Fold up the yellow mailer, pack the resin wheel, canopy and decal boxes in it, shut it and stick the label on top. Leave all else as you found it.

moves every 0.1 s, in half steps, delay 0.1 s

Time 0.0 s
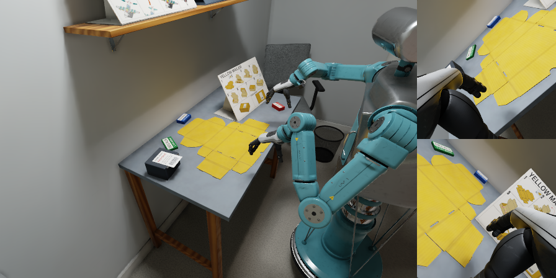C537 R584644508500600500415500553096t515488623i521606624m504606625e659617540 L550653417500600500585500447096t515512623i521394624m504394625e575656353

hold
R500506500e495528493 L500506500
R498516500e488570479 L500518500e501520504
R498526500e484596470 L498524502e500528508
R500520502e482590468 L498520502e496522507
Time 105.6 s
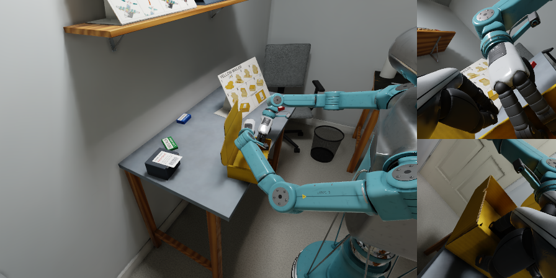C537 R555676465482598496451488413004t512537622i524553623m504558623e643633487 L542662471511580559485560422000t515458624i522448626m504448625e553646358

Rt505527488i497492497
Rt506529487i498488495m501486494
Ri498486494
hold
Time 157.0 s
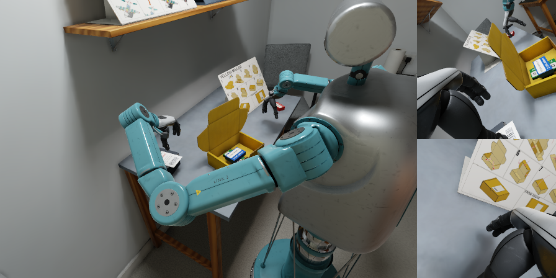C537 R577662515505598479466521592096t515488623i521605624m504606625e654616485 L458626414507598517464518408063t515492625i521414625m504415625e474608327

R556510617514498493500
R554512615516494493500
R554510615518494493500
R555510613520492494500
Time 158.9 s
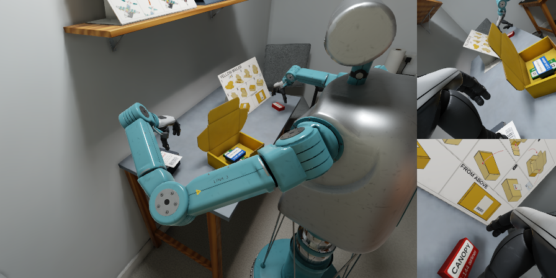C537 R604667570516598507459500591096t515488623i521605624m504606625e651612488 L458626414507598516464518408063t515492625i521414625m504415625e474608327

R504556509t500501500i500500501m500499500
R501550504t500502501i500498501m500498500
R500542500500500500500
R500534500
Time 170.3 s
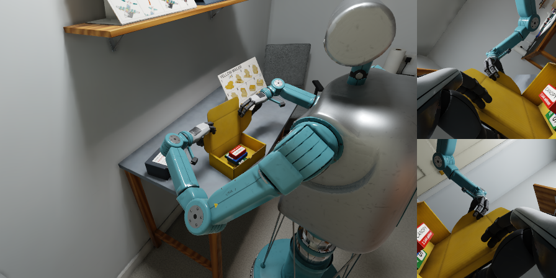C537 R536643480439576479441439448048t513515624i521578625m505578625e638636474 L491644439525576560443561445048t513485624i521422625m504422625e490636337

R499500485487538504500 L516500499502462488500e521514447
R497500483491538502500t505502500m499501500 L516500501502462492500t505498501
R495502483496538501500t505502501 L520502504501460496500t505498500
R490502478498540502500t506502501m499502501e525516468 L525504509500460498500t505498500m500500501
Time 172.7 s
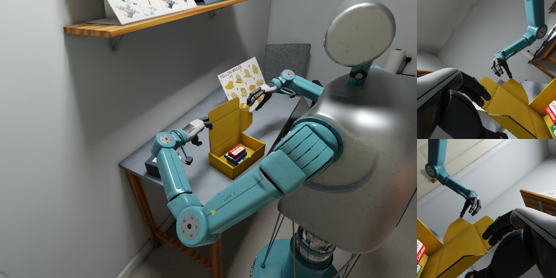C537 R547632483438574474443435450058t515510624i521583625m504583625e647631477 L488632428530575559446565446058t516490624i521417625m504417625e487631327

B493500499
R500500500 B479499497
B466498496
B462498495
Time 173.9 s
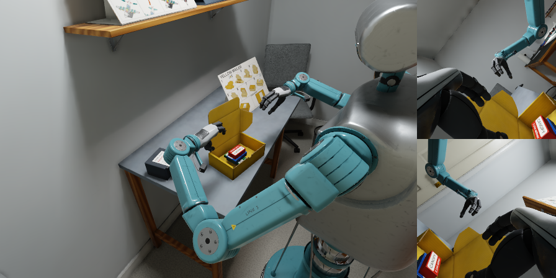C537 R560632473438574475442435451058t515510624i521583625m504583625e660631465 L500632418531575559445565447058t516490624i521417625m504417625e497631318

hold
hold
R471478490486516489500t500505500i500495500m500495500 L514538503490506500500t500494500i500505500m500505500
R440458482474532476500 L526576503479512502500
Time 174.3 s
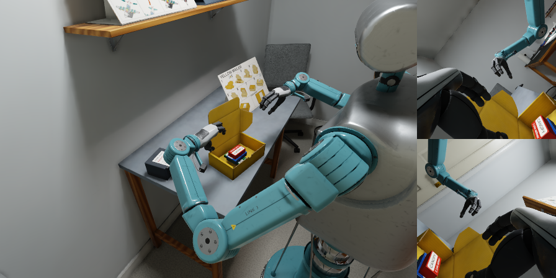C537 R559632473439575475440435453058t515510624i521583625m504583625e660631465 L501633419531575558445564447058t516490624i521417625m504417625e497631318

R430448482473540474500t499500500i500499500m500499500 L530590504475514501500i500505500m500505500
R432448482477544475500t500508499i500495499m500498499 L530588504475514501500t499496500i500505500m500505500
R435450481480548478500t500501500i500498500m500499500 L528576504477512502500t499496500i500505500m500505500
R434452483484550480500t500507500i500495500m500497500 L520560504484510501500i500505500m500505500
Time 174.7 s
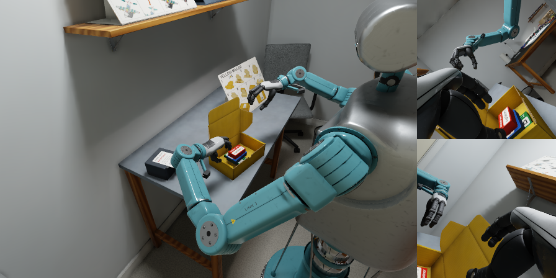C537 R545622469447582477419443486047t515517624i521577625m504579625e655625471 L507652419536584540439554442044t515483624i521424625m504424625e499633322

R434458485485552485500t500499500i500501500m500499500e426490512 L507550506492504500500t500496500i500505500m500505500
R435464487488554487500i500501500e410502500 L497544505t500496500i500505500m500505500
R439470490492556488500e402504490 L497528504t500496500i500505500m500505500
R442476492494558491500e395502483 Lt500496500i500505500m500505500
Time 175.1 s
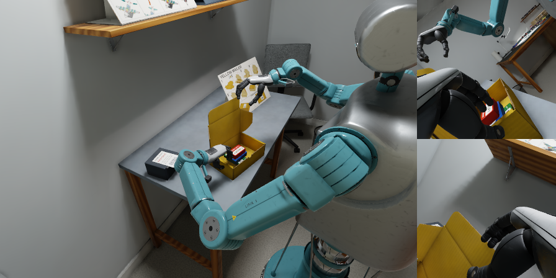C537 R532614466451586489414454523045t515517624i521577625m504577625e641621474 L509663420537586535437551441033t515479624i521430625m504430625e501635326

R444484493495560493500 Lt500496500i500505500m500505500
R448490496497558495500 Lt500496500i500505500m500505500
R456496497498548500500 Lt500496500i500505500m500505500
R468500498498538502500 Lt500496500i500505500m500505500
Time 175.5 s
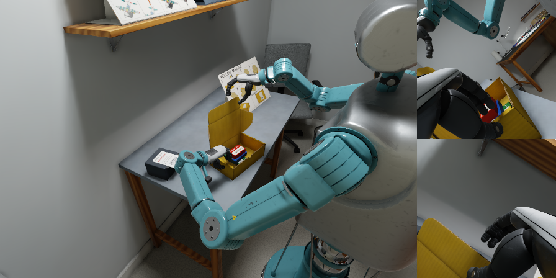C537 R519611465454588507431460560046t515516624i521577625m504577625e615621468 L509663420537586535437550441021t515473624i521437625m504437625e501635327

R482500500500522500500 Lt500496500i500505500m500505500
Lt500495500i500505500m500505500
R500502500 Lt500495500i500505500m500506500
Lt500495500i500506500m500506500
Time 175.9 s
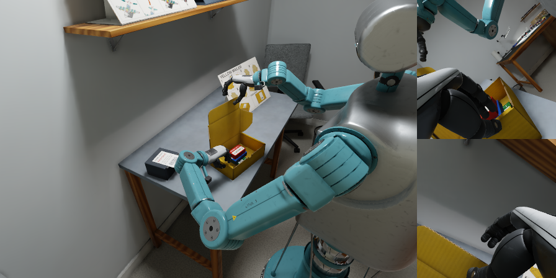C537 R517611466455588511437460567046t515516624i521577625m504577625e610621466 L509663420537586535437550441011t515469624i521443626m504443626e501635327

Lt500495500i500506500m500506500
Lt500495500
R500506502498500500500t500502500i500499500 L502506498t500495500
R495518503t501510499i500494500m500497500 L507514495t500495500
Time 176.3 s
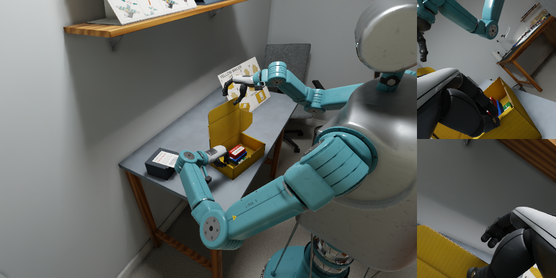C537 R517611465455588511437460567046t515516624i521577625m504577625e611621466 L509663420537586535437550441000t515463624i521449626m504449626e501635327

R493526503496500497500t500504500i500496500m500496500 L509518496t500495500
R493528503t500499500i500501500m500499500 L505518497t500495499i499504499m500501499
R493526503498500498500t500507499i500495499m500498500 L500514498t501487495i499509496m500504498
R495526503t500500501i500498500 L502512500t502481492i498516493m501508497
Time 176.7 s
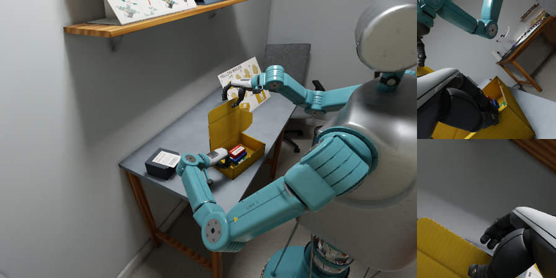C537 R516617466456589509437462568037t516522624i521573625m504575625e611623464 L510666419537586535437551441000t515458624i521449626m504451625e502637326

R494524501t500502501i500496501m500496501 Lt501491496i499511496m500505499
R493522503t499501501i500497501m500496501 Lt500500499i499506498m500502500
R496516501m500495500 Li499504498
Rt500508498i500495499m500497499
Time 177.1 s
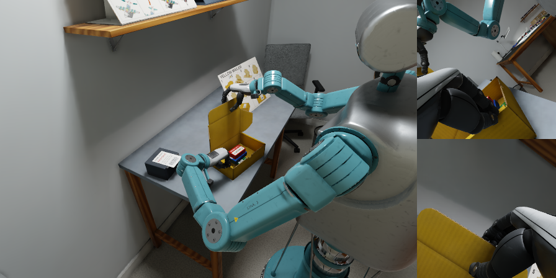C537 R515622466456590509437462568031t515524625i521569626m504570626e612625464 L510666419537586536437551442000t515460624i522451625m504452625e502637326

Rt500501500i500499500m500498500
Rt500499500 Lt501496499i500501500
Rt500502500i500496500m500496500
Rt500504500i500495500m500495500
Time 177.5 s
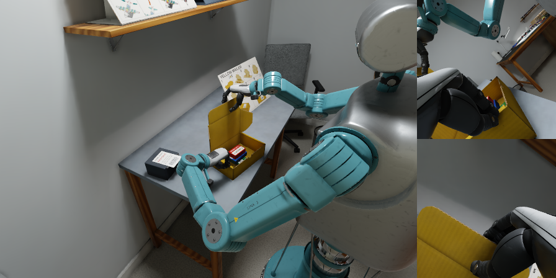C537 R515622466456590509437462568026t515527624i521567626m504568625e612626463 L510666419537586536437551442000t514461624i522452625m504452625e502637326

Ri500494500m500495500
Rt500504500i500495500m500495500 Lt500497499
Rt500504500i500494500m500495500 Li500501499
Rt500504500i500494500m500495500
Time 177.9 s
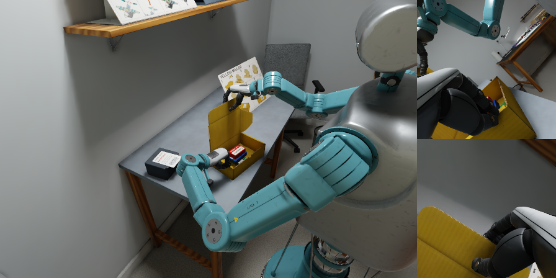C537 R515622466456590509437462568012t515533624i521559626m504560625e612625463 L510666419537586536437551442000t514461624i522452625m504452625e502637326

Rt500504500i500494500m500495500
Rt500504500i500494500m500495500
Rt500504500m500495500
Rt500501500i500497499m500499500
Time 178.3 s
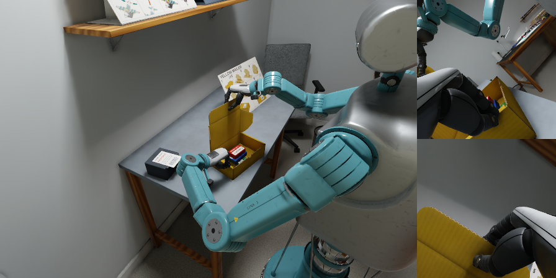C537 R515622466456590509437462568004t515535625i521554627m504555626e612625463 L510666419536586536437551442000t514461624i522453624m504452625e502637326

Rt501514495i499489495m500497498
R498502502t503527488i498482491m500493495
Rt504534482i497477488m500490494 Li500499500
Rt504532483 Lt500497499
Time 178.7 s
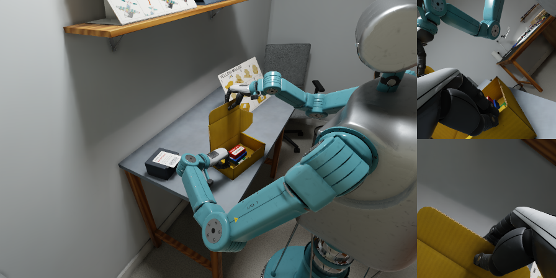C537 R515622466457590509437463568000t515539623i521551625m504551624e612625463 L510666419537586536437551442000t514461624i522453624m504452625e502637326

Rt504532484i498477488
Ri497476488
hold
hold
hold
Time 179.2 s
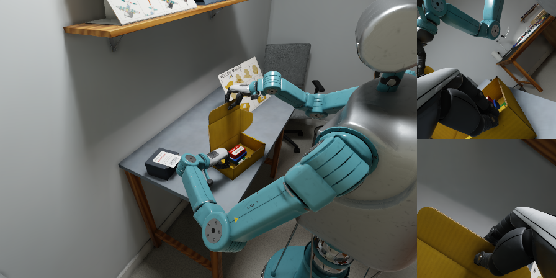C537 R515622466457590509437463568000t515539624i521551626m503551623e612625463 L510666419536586536437551442000t514462624i522453624m504452625e502637326

hold
R497500504
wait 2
Lt500497498
hold
R500500502502500502500 Li501498500
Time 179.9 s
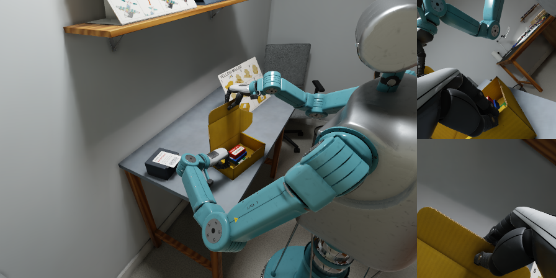C537 R515622467457590509437463568000t515539624i521551626m503551623e612625463 L510666419536586536437551442000t514462624i522453624m504452625e502637326

R500502502512500511500 Lt500497499
R500504500522500521500e531520500
R505504497527500526500 Li500498500
R507506493529500526500
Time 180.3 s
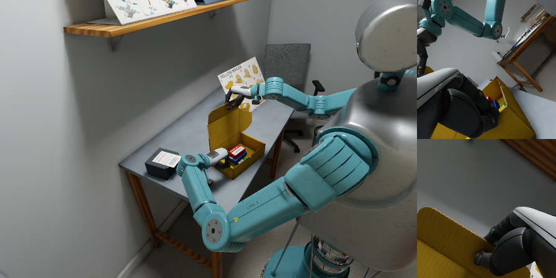C537 R515622466446582520442447562000t515538624i521551625m503551623e617629463 L510666419536586536437551442000t514462623i522453624m504452625e502637326

R505508495531500529500
R505508495531500529500
R505510497529500528500
R504510499529500528500
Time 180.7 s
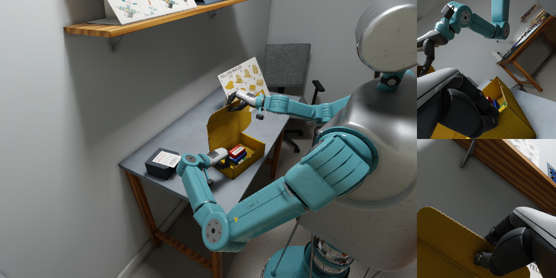C537 R516623465432564535455425549000t516538624i521551625m503550623e625637459 L510666419536586536437551442000t514462623i522453624m504452625e502637326

R502512500531500527500e529528477
R502512500531500527500e523526476
R502514502529500528500e520526471
R502516502529502528500e514524472
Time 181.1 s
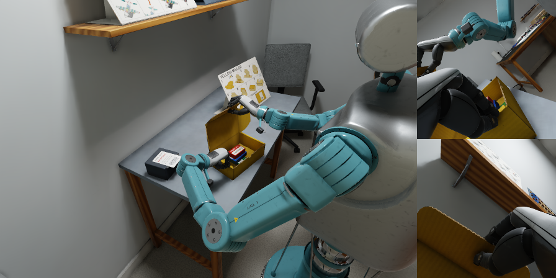C537 R516625465421542546470410531000t516538624i521551625m503550623e631643453 L510666419536586536437551442000t514462623i522453624m504452625e502637326

R500520502529502526500t503533483m502493496
R500524502526500524500
R502534498515500515500
R503540496
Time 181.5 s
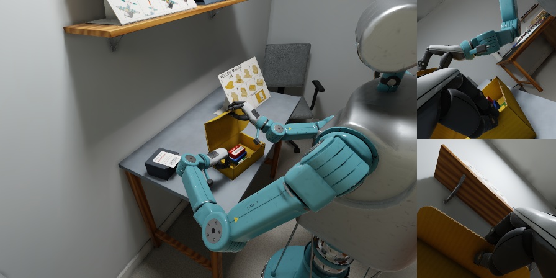C537 R516629465417521551486402516000t516540623i521551626m506552624e632646450 L510666419536586536437551442000t514462623i522453624m504452625e502637326

R502534498502500500500
Rt502530484i497475486
hold
hold
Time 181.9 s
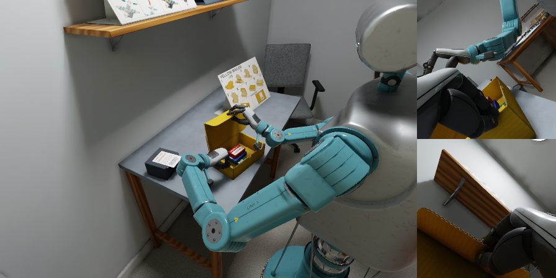C537 R517632464416519551487402514000t515540623i521551626m506552624e632646449 L510666419536586536437551442000t514462623i522453624m504452625e502637326

hold
R505518495t501516494i498487495m499495498
R511526488t500499500i500500501m500499500
R511528488496500497500i501501500m500501500
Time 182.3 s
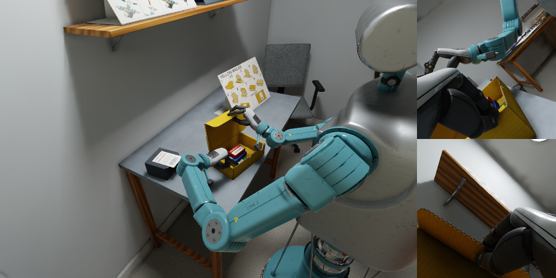C537 R518633463416519551487402514000t515539624i520552626m505553624e632646449 L510666419536586536437551442000t514462623i522453624m504452625e502637326

R507524493495500495500t501501499i501499499m500499499
R503522495495500495500t500501500i500502500m500498499
R503524495i500502500
R503526495495500495500t500496500i500506499m501502499
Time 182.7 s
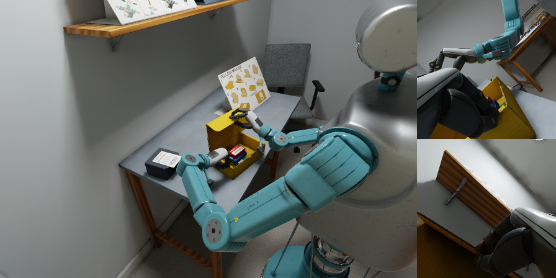C537 R520636461416520551486402516005t515536624i521555627m505558626e635647448 L510666419536586536437551442000t513462623i522453624m504452625e502637326

R503526495t501499500i500508499m500499498
R503524495495500495500t501493499i500509494m500503497
R503524495495500495500t500497500i500507496m499498497
R503524495495500495500t500493501i500506500m499501497
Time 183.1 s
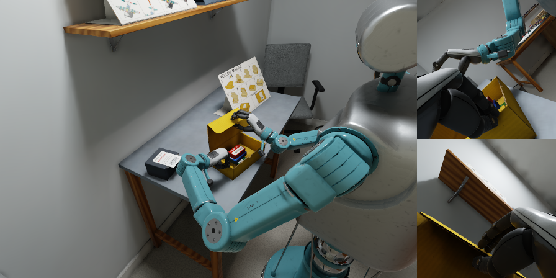C537 R521639460417523551484403517019t515532624i521564623m506568626e636648447 L510666419536586536437551442000t513462623i522453624m504452625e502637326

R503522495495500495500t500491500i500506502m498503497
R500518498t500493500i500504502m498501497
R500510500t500495500
R507498497493500494500t500496500i500503500m499498498
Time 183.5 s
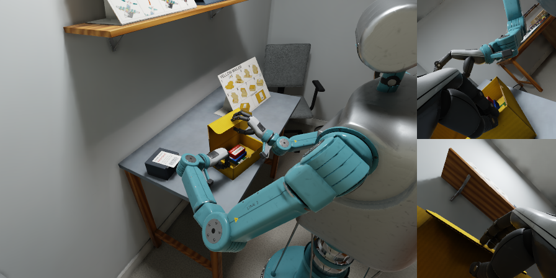C537 R522641458417525550482403519035t515524624i521572625m504577624e637649446 L510666419536586536437551442000t513462623i522453624m504452625e502637326

R514486493489500492500t500495500i500504500m500500499
R516480491490500490500i500504500
R516478493488502489500t500497500i499503500 L498508498
R515464505483502484500t500498500m500500501e508494510 L493490493
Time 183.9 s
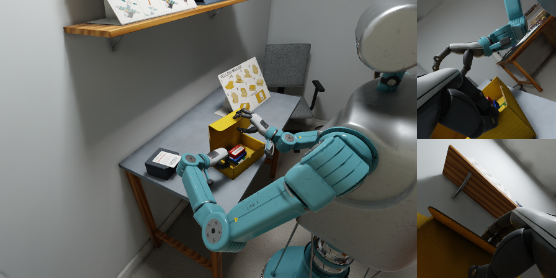C537 R525638456419533548476406524043t515519624i521577625m504578623e640650445 L510666419536586536437551442000t513462623i522453624m504452625e502637326

R513452517476502479500e501484527 L480466486
R510446533472500476500i500499500 L453430492502492492500t500506501i501490503m500491502
R511448539471498470500t500495500i501502500m501504501 L427410498503486484500t500521502i502473504m499477503
R522458533479490461500t500490500i501508500m501509501 L415402497506480479500t501531500i501465502m500462501e469464500
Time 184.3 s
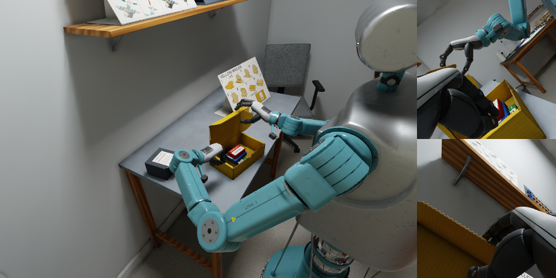C537 R528627462428557540460419543047t515517624i521578625m504579625e640644454 L500653417539584538443554438011t513469624i523444627m504442627e498632325

R534468523489478453500t500490500i500509500 L418400500509478475500t501525500i500469499m500472499
R538476522492472449500 L434408525509474473500i498481497m501484497
R534482523490470449500 L452422558510472471500i499492497
R529490530485468452500 L472450576507478477500i499498499
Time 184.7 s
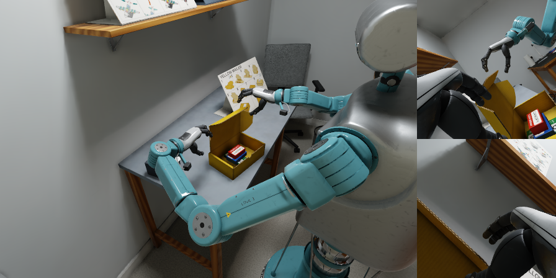C537 R536622467447582524427442537064t515507624i521586625m504586625e643625472 L486633423546572551467568434065t514493624i522413626m504414625e494627329

R525496538480464457500 L493478576505486485500
R520502545477460465500 L515502566504492493500t501499500
R514508550472456476500 L527514550i500501500
R508516553471454494500 L521512527
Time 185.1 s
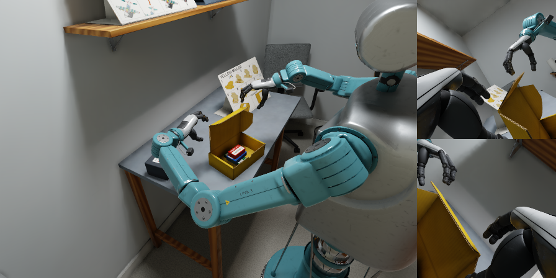C537 R541623474466594502408467522065t515507624i521587625m504586625e647612479 L487630436548568556477571434066t515494624i521413626m504413625e495627337

R504520552471454511500
R503522546476456526500
R501520537480460537500 L500500500
R502520529487464544500
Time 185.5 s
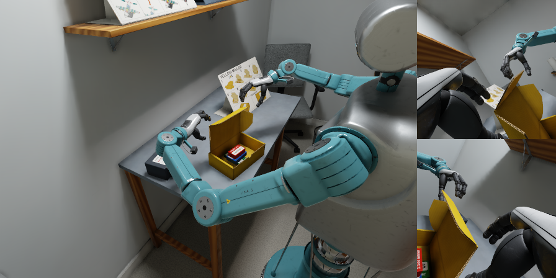C537 R542626483461588472409459497065t515507624i521587625m504586625e649611479 L489631439548568556477571434065t515493624i522414626m504413625e496628339

R502518523492468547500
R501514516496476540500
R496510507500482533500
R479514492500490518500
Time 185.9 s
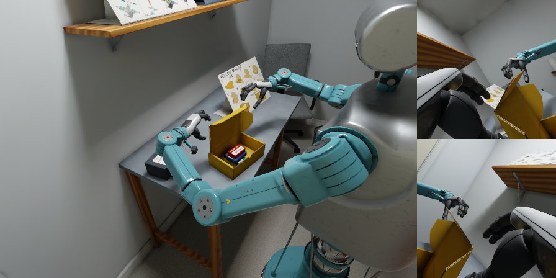C537 R542629487443571457428432483065t515507624i521587625m504586625e642622474 L489631439548568556477571434065t515493624i522414626m504413625e496628339

R466516479
R473510480
R489504492
L500500500
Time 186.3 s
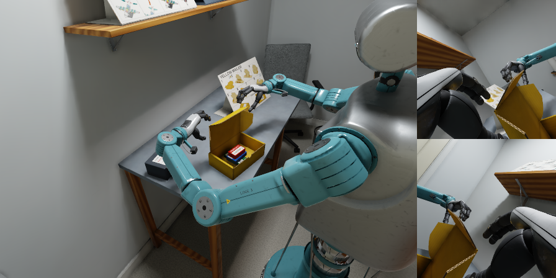C537 R537631484441568456432429481065t515507624i521587625m504586625e637625472 L489631439548568556477571434065t515493624i522414626m504413625e496628339

hold
hold
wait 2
R502500498
hold
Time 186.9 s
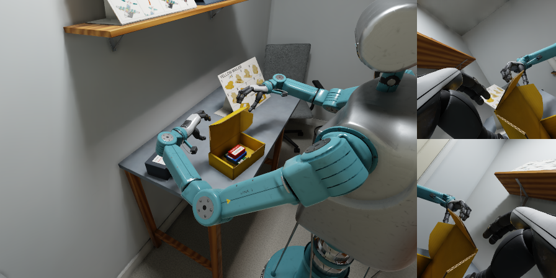C537 R537631484441568456432429481065t515507624i521587625m504586625e637625472 L489631439548568556477571434065t515493624i522414626m504413625e496628339

hold
hold
R490510490t500504500i500498500m500499500 L513510509498498500500t500499500
R482518480498500498500t501510500i500495500m500497500 L524518515496496497500t500492500i499504500m500503500
R484516476489508494500t500502500i500499500m500499500 L524516511494490489500t500498500i500501500m500502500e507514483
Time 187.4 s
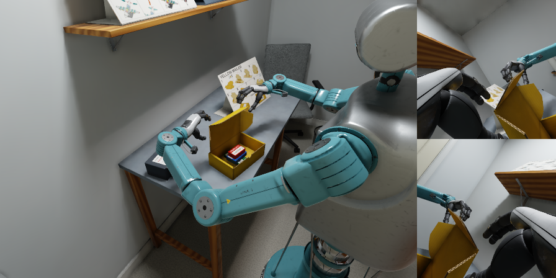C537 R535633482441568456432429481062t515509624i521585625m504586625e636626471 L491633440547568556477571433064t515493624i521414626m504413625e497630340

R494510480479516494500t500510500i500493500m500496500 L520510504494482480500t500496500i500504500m500505501
R498506481476520495500t499500500i500498500m500498500 L518506502495478476500t500495500m500502500
R496504481476522499500t501504500i500497500 L520504502497478475500t501485498i500509499m500504499
R493504482476522505500t502515498i500491499m500494499 L517504506503478476500t502474495i499516497m500508498
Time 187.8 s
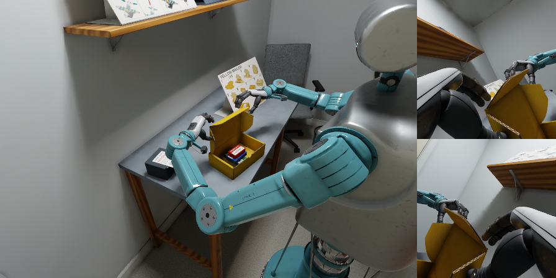C537 R534634478439564453428430499053t514514624i521580625m505583625e641630468 L495634441549564559497570428055t514487624i521418626m504418625e500634333

R495506485480520508500t503526495i500484498m500491498 L515504505508480479500t504465491i499522496m500513498
R496502491488512508500t503526494i500484497m500490498 L511504504506488489500t501507501i500497501m500501501
Rt501490501i500506501m500501501 L505504503503496496500t500520504i501492502
Rt500480503i500510502 Lt500525503i501489501
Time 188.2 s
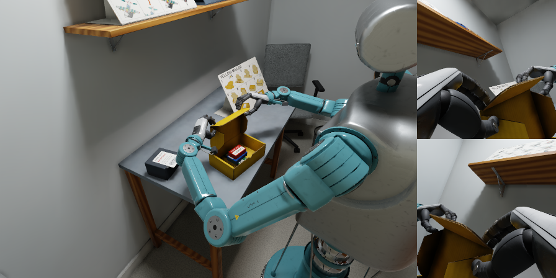C537 R533635476431555454432428516025t515532622i521570624m505573624e644635464 L497634442549556567513571431031t515472623i521427625m504425625e504638330

R498504500500500500500t500477502i500511501 Lt500516501i500496500
Rt500486500i500503500 Lt501509500i500500499
Rt500492500i500499499 Li500502500
Rt500497500i500498500 L500502500t501500500
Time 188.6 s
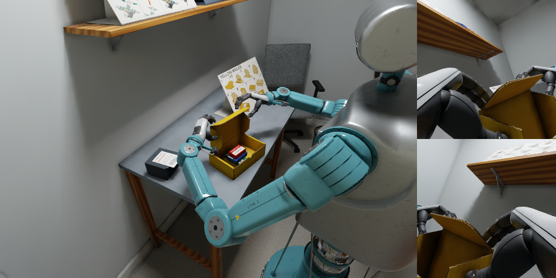C537 R532635476431555454432428516055t515510624i521581626m505578625e644635464 L497635442549555567513572431056t515492625i521421625m504422625e504638330

Rt501501501 Lt501498500
Rt501503500 Lt501496500
Rt501505500 Lt500495500
Rt501506500 Lt500494500
